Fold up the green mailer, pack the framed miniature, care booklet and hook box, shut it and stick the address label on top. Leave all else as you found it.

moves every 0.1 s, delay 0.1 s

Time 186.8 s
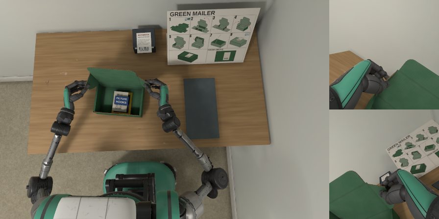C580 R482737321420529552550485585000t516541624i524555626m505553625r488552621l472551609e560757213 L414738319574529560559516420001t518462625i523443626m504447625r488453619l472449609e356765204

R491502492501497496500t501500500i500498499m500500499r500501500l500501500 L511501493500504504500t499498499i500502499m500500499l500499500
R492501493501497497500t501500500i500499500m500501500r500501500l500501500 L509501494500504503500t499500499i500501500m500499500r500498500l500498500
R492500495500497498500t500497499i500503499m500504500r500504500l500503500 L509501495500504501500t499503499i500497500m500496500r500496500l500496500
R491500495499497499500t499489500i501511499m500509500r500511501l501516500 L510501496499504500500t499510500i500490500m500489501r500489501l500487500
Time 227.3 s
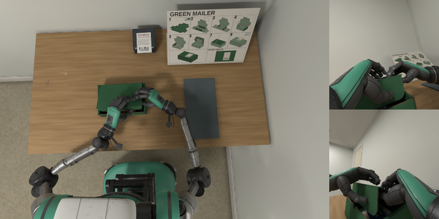C580 R468752306406535505474423559004t515537624i521554625m503558624r488559620l473559608e543770213 L462753299561550561504575435050t516487624i521422626m504422625r487422621l473420609e361765212

R499511498t511530486i500491496m502487494r500496498 L499507502t497491499
R499510499 L499504502502500500500
hold
R498507499i499492497m500486493r500496499l499500500
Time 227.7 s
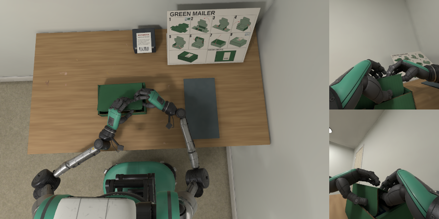C580 R468754306406535506474422557004t515537624i521554625m504559624r488560620l474560609e542771212 L462756298561548563504578437048t516485624i521422626m504422625r487421621l473420609e362767209

Lt497493500
hold
L498499501497497502500t497493500
L498498494490493505500
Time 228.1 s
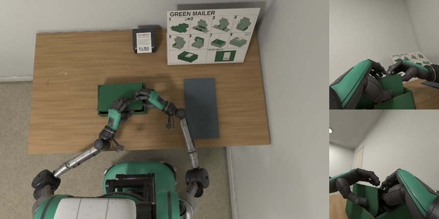C580 R468754306406535506474422557005t515537624i521554625m502559624r488561620l473561609e542771212 L462756298561548563504578438047t515485625i521422626m504422625r487421621l473420609e362768209

L498497487485490508500t497494499
L498498484483490510500
L499500487486493509500t500501500
L500500494t502505500
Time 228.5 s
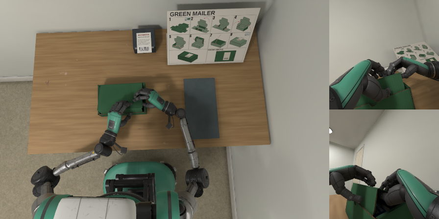C580 R468754306406535505474422557005t515537624i521554625m502559624r488561620l473561609e542771212 L460756293548564560505566425041t512478624i521422626m504422625r487421621l473420609e362765214

Rt512531485i500493497m503486494l498500500 Lt502506501
L500501500t502504500r501503500
hold
Rt506516494i499497499m500493497r500497499l500499500 Lt501501500
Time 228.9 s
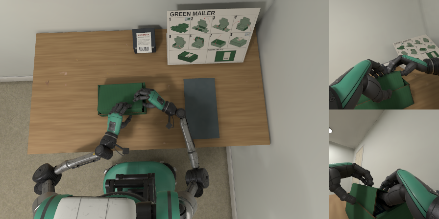C580 R468755306406535506474422557005t516537624i522553625m504559624r488561621l472561609e542771212 L460756291544569557504562422047t514484625i521422626m504421625r487419621l473420609e364765216

Rt499500500i499500500m498500500r500499500 Lr500504500
Rt499499500i499501500m498501500r500501500l501500500
Rt500499500i500502500m499502500l500501500
Rt500499499i500502500m499503500r500502500l500503500
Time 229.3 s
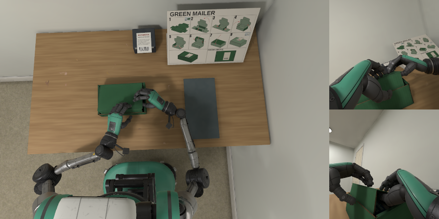C580 R468755306407535505474423558008t514534625i521554625m503560624r488562621l473562609e543771212 L460756291544570557504562421047t515485624i521422626m504422625r488421622l473420609e364765216

Rt501498499i500503500m499503500r500503500
Ri500503500m499504500r500503500l499503500 Lr500502500
hold
R501501500
